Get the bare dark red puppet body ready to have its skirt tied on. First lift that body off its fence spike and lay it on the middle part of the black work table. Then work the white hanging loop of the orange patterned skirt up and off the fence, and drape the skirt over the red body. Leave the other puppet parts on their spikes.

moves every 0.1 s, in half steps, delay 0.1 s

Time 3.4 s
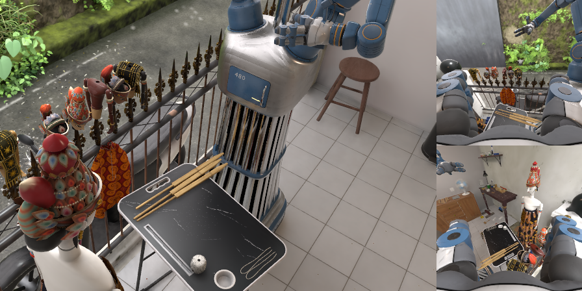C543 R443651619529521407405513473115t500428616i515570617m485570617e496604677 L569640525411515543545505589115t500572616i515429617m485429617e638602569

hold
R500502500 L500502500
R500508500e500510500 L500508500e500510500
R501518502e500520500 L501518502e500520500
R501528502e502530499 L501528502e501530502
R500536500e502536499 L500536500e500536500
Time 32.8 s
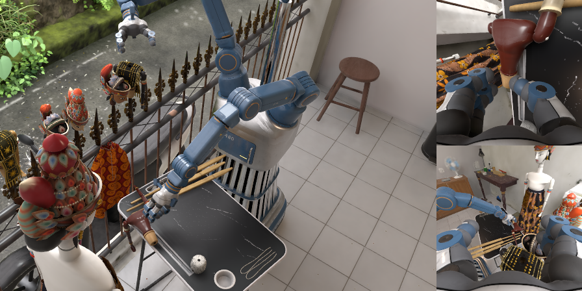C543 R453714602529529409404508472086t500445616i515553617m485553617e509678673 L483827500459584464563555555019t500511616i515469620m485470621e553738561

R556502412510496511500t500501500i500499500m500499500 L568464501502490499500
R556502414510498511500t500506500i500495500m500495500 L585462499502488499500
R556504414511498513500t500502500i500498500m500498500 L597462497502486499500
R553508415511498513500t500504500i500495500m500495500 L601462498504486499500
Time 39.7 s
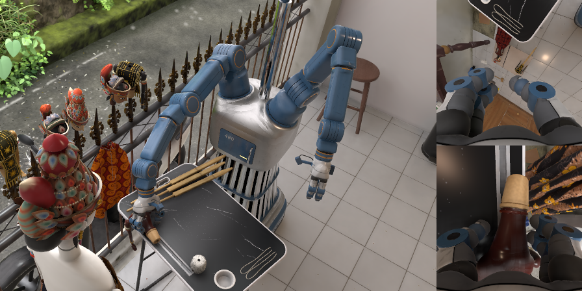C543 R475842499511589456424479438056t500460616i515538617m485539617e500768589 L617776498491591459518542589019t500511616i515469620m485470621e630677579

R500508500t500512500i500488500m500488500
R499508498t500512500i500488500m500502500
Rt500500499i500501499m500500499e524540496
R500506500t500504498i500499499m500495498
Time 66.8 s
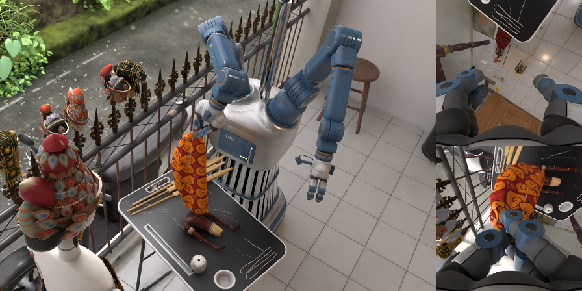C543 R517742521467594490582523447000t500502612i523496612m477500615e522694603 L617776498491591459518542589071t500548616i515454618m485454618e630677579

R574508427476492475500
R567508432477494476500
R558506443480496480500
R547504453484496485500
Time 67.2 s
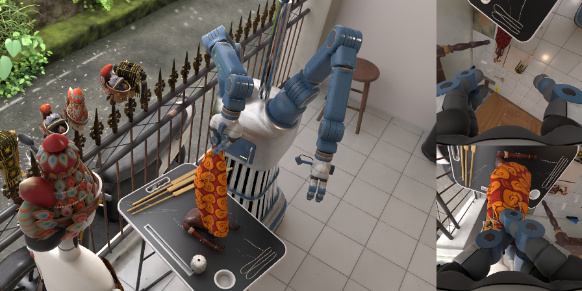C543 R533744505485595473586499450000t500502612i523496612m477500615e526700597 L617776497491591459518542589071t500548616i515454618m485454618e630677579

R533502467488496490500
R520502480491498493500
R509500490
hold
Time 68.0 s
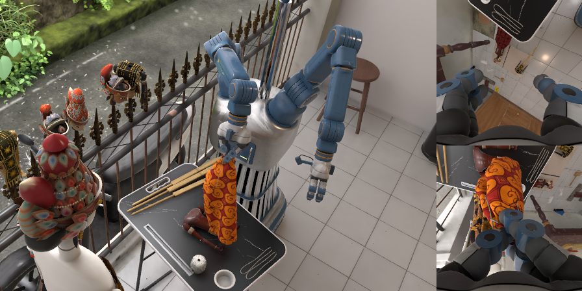C543 R540744499493593465587488452000t500502612i523496612m477500615e528704593 L617776498491591459518542589071t500548616i515454618m485454618e630677579

hold
hold
hold
hold
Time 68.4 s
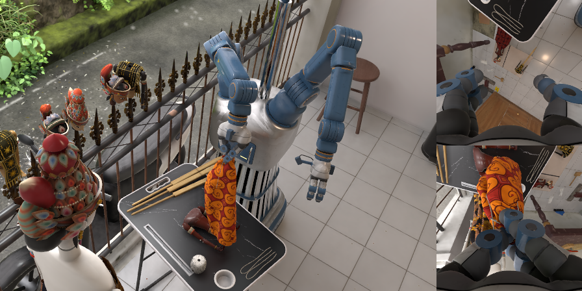C543 R540744499493593465587488452000t500502612i523496612m477500615e528704593 L617776498491591459518542589071t500548616i515454618m485454618e630677579

hold
hold
hold
hold
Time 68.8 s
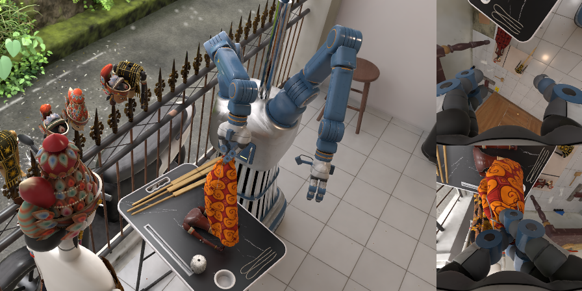C543 R540744499493593465587488452000t500502612i523496612m477500615e528704593 L617776498491591459518542589071t500548616i515454618m485454618e630677579

hold
hold
hold
hold
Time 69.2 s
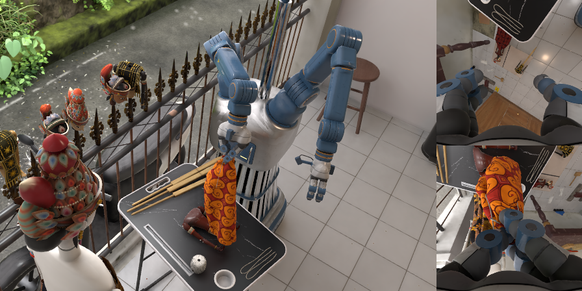C543 R540744499493593465587488452000t500502612i523496612m477500615e528704593 L617776498491591459518542589071t500548616i515454618m485454618e630677579

hold
hold
hold
hold
R504514499
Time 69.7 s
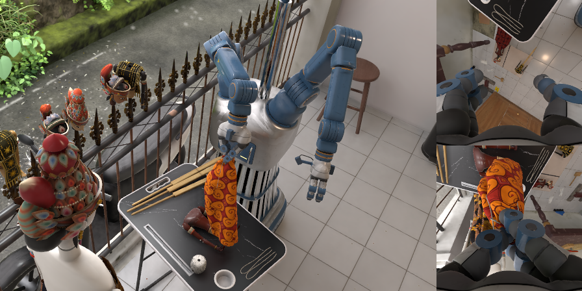C543 R540744499493593465587488452000t500502612i523496612m477500615e528704593 L617776498491591459518542589071t500548616i515454618m485454618e630677579

R509530495499498498500
R516550490
R520568491
R511576496
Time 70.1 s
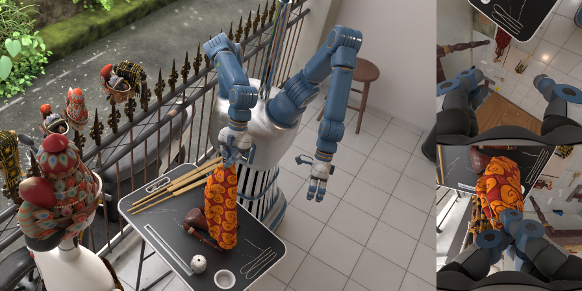C543 R542753497494593464587488453000t500502612i523496612m477500615e528706592 L617776498491591459518542589071t500548616i515454618m485454618e630677579

R495578504501502502500
R474576516502502506500
R460576525505502507500e468506505
R453576529505504507500
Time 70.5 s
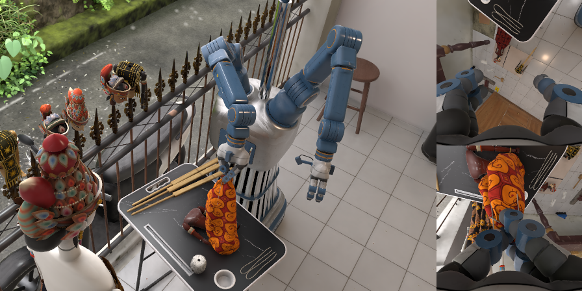C543 R541768498492593465587490452000t500502612i523496612m477500615e525708591 L617776497491591459518542589071t500548616i515454618m485454618e630677579

R451578530505504507500
R451576530505502507500
R451576530505502507500
R451576530503504509500
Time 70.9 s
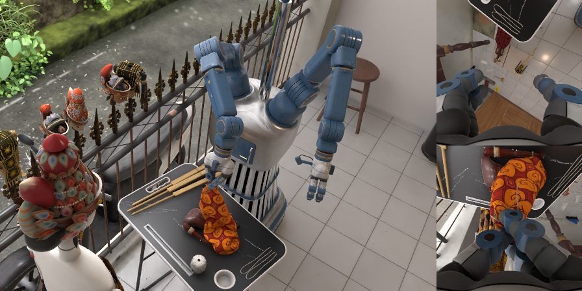C543 R530786505486594469586496450000t500502612i523496612m477500615e519709592 L617776498491591459518542589071t500548616i515454618m485454618e630677579

R451576530505504509500
R451576530505504507500
R451576530505504507500
R451576530505502507500
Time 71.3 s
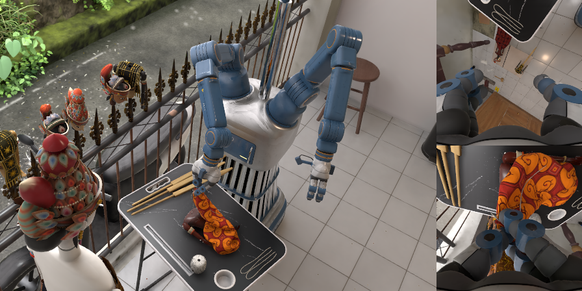C543 R519803511479594473585503447000t500502612i523496612m477500615e516713591 L617776497491591459518542589071t500548616i515454618m485454618e630677579

R451576530505502507500
R451576530505504509500
R453574529503504509500e489538487
R456570526503502508500e486538490
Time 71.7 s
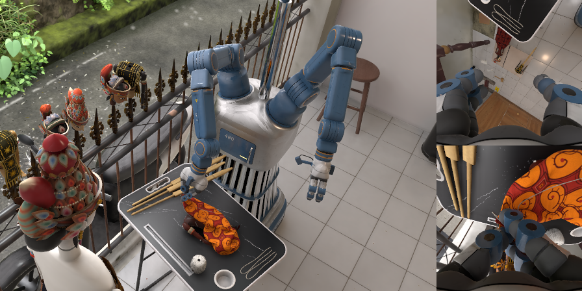C543 R508820518473594477583510445000t500502612i523496612m477500615e514719589 L617776498491591459518542589071t500548616i515454618m485454618e630677579

R458562526504502505500e492534490
R465550521
R473542518
R476534515
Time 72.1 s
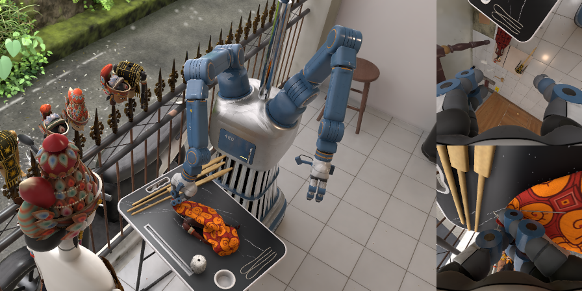C543 R498836524469593480582515444000t500502612i523496612m477500615e511728586 L617776497491591459518542589071t500548616i515454618m485454618e630677579

R481524511
R489512506
R497504503
hold
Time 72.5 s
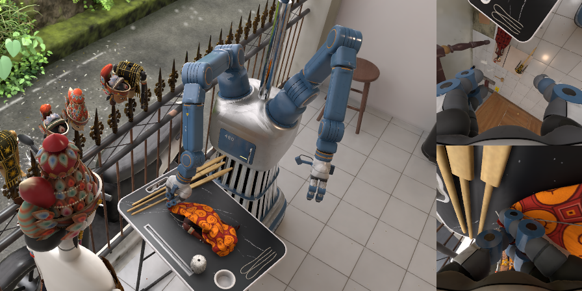C543 R495840526469593479582515444000t500502612i523496612m477500615e510730586 L617776497491591459518542589071t500548616i515454618m485454618e630677579

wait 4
Rt500512489i494493495m507489492
Rt500499498i494507503m506503501
Rt500481504i494527507m506523505
Rt500464505i494544506m506541504
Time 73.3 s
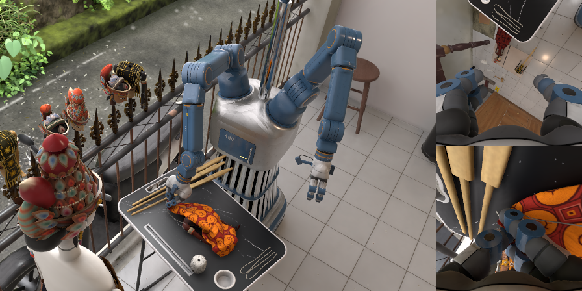C543 R495840526469593479582515444000t500502612i523496612m476499614e510730586 L617776498491591459518542589071t500548616i515454618m485454618e630677579

Rt500457504i493544504m507542503
Rt500464501i494533500m506533499
Rt500480498i497518498m504517498
Rt500492499i499508499m502507499
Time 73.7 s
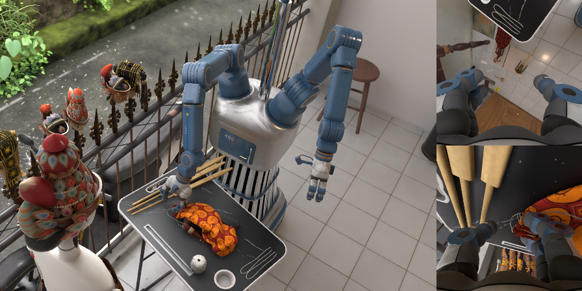C543 R495840526469593479582515444045t500466617i516533618m483534618e510730586 L617776498491591459518542589071t500548616i515454618m485454618e630677579

Ri500503500
hold
hold
hold
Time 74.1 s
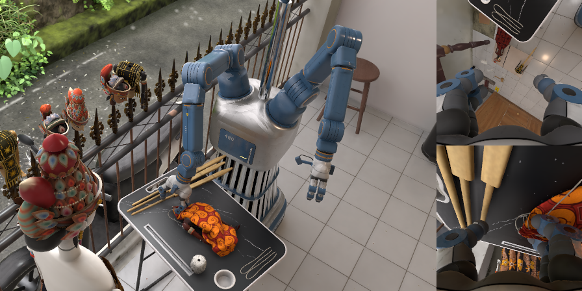C543 R495840526469593479582515444060t500458616i515541617m485540617e510730586 L617776498491591459518542589071t500548616i515454618m485454618e630677579

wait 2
R500496500
R500486500
R501476502
R501470502
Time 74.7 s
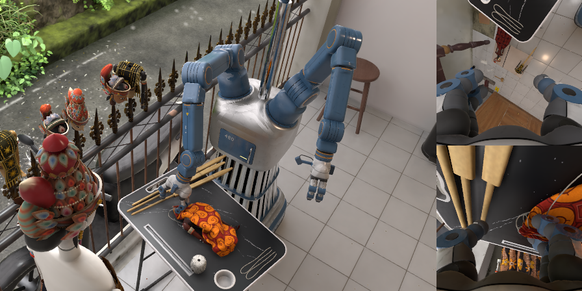C543 R495839526469593479582515444060t500458616i515541617m485540617e510729587 L617776497491591459518542589071t500548616i515454618m485454618e630677579

R498466501
R495464504
R488454508
R479436514
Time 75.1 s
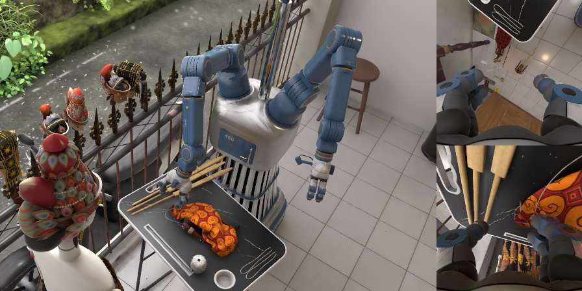C543 R494832526469593479582515445060t500458616i515541617m485540617e509724589 L617776497491591459518542589071t500548616i515454618m485454618e630677579

R472420516
R469414520
R469414520
R471416519
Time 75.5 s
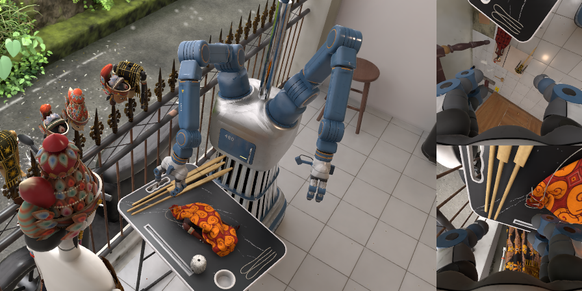C543 R489816530469593479582515445060t500458616i515541617m485540617e505712598 L617776498491591459518542589071t500548616i515454618m485454618e630677579

R474426518
R479446514
R487466507
R494484502
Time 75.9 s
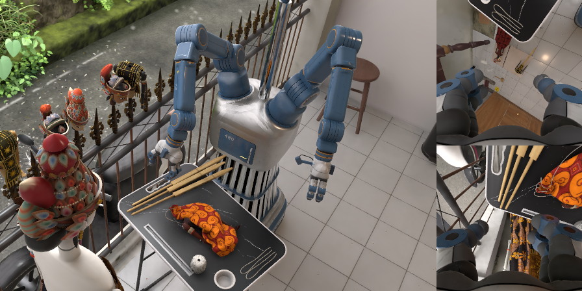C543 R483800533469593479582515445060t500458616i515541617m485540617e502703607 L617776498491591459518542589071t500548616i515454618m485454618e630677579

hold
hold
hold
hold
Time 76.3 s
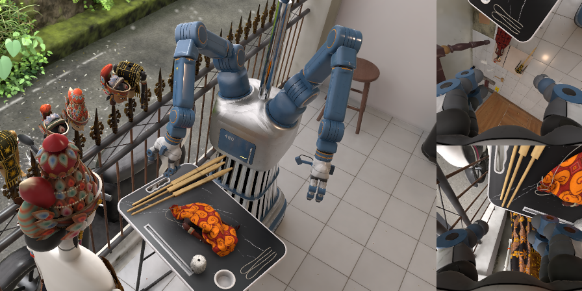C543 R482798534469593479582515444060t500458616i515541617m485540617e501702608 L617776498491591459518542589071t500548616i515454618m485454618e630677579

hold
hold
hold
hold
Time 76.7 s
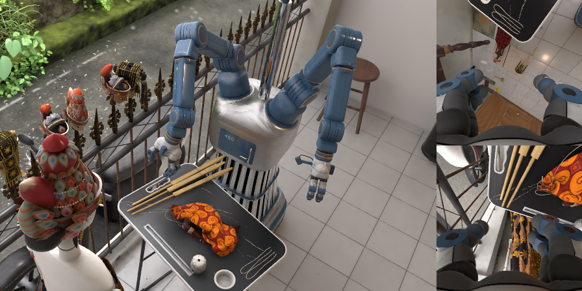C543 R482798534469593479582515444060t500458616i515541617m485540617e501702608 L617776498491591459518542589071t500548616i515454618m485454618e630677579

hold
hold
hold
hold
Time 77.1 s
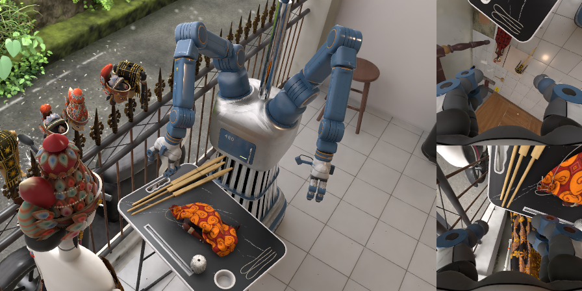C543 R482798534469593479582515444060t500458616i515541617m485540617e501702608 L617776498491591459518542589071t500548616i515454618m485454618e630677579

done
